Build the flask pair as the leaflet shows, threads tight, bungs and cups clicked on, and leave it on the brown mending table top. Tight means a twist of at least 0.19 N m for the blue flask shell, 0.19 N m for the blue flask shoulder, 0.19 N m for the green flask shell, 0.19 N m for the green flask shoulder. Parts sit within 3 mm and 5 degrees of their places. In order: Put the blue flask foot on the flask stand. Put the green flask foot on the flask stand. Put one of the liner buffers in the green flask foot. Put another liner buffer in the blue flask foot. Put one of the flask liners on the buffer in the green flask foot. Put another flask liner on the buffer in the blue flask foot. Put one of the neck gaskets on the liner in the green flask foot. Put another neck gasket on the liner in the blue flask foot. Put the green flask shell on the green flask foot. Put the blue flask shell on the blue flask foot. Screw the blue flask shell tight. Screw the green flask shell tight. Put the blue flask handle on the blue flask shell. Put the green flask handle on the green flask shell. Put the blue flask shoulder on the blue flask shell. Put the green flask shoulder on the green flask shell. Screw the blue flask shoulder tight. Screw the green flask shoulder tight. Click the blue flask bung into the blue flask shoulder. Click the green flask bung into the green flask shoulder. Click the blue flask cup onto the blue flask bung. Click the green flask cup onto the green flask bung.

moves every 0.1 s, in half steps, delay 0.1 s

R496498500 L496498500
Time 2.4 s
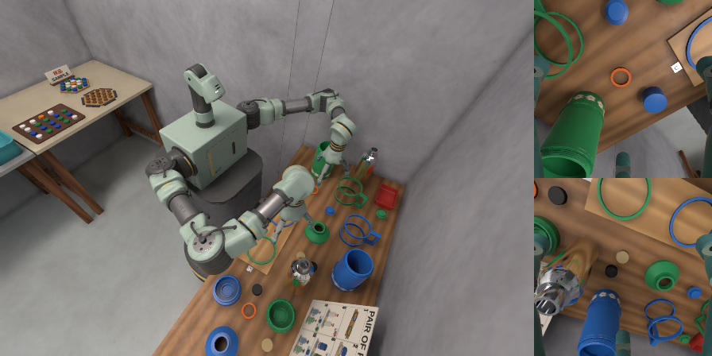C552 R526693346500600500561500579142t500418647i571541647m429541647e472647303 L575707418500600500439500421142t500582647i571459647m429459647e574662487

B497500494
B490500479
B482499463
B478499455
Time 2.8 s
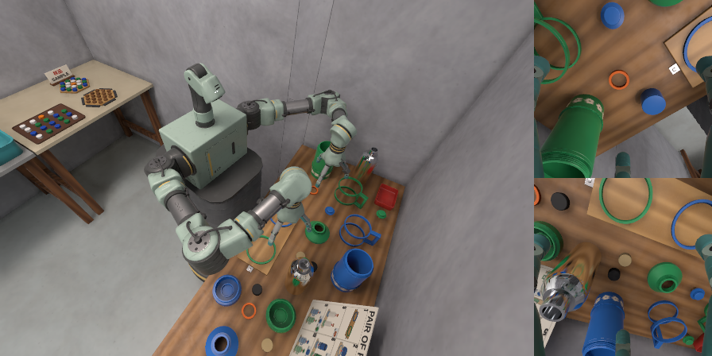C552 R522694344499600500564500577142t500418647i571541647m429541647e468647303 L574707414499600500436500423142t500582647i571459647m429459647e574662485

L490492502 B480499461
B488500478
hold
hold
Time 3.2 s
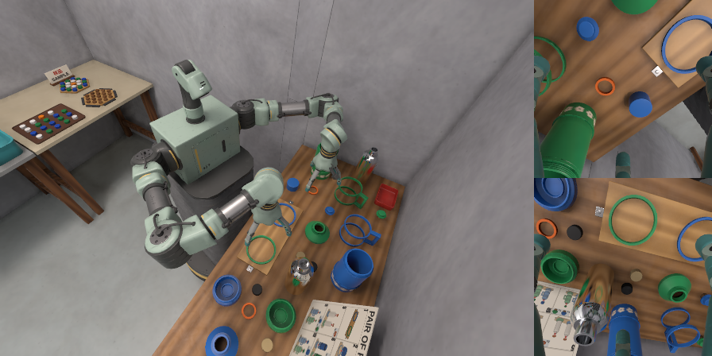C552 R506693342501600500570500571142t500418647i571541647m429541647e449647306 L565706408500600500430500429142t500582647i571459647m429459647e573662476

hold
hold
hold
hold
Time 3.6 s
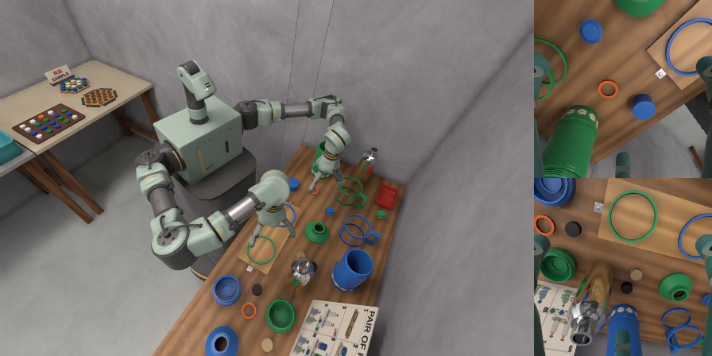C552 R510694341499600500570500571142t500418647i571541647m429541647e450647306 L567707407499600500430500429142t500582647i571459647m429459647e574662476

hold
hold
hold
hold
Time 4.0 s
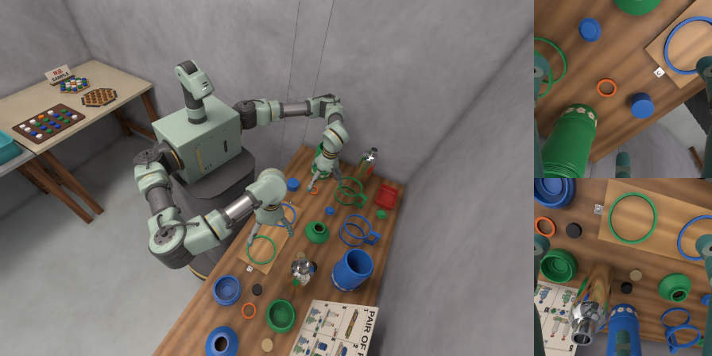C552 R509693342500600500570500571142t500418647i571541647m429541647e449647306 L567707408500600500430500429142t500582647i571459647m429459647e574662476

L496496500
hold
R494498500t500502500i498499500m502499500
R484514489500494500500t500505500i496498500m504498500
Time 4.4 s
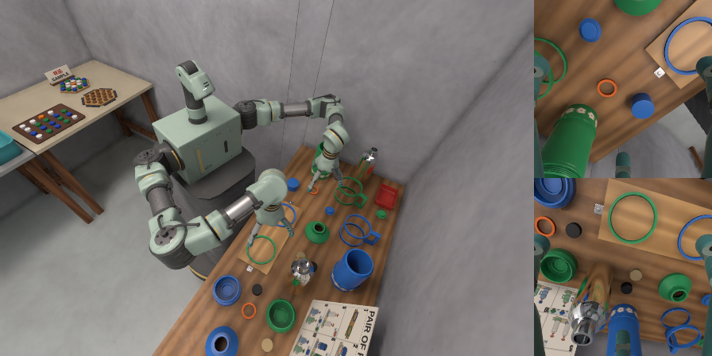C552 R509693342500600500570500571142t500418647i571541647m429541647e449647306 L567707407500600500430500429142t500582647i571459647m429459647e574662476

R467536472500486500500i496498500m504498500 L498498500
R448562453500476500500t500504500i496498500m504498500
R431580439500468500500t500503500i497498500m503498500
R421590432500464500500t500503500i497498500m503498500
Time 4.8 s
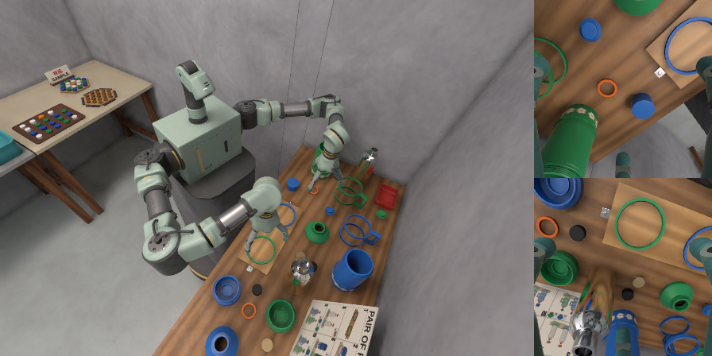C552 R504700337500600500564500577135t500424647i565538647m435538647e445650303 L567707407500600500430500429142t500582647i571459647m429459647e574662476

R419594430500464500500t500504502i493496502m507496502
R419594430500464500500t500499500i500500499m500500499
R419594430500462500500t500506501i492495502m508495502
R419594428500462500500t500499499i502501499m498501499
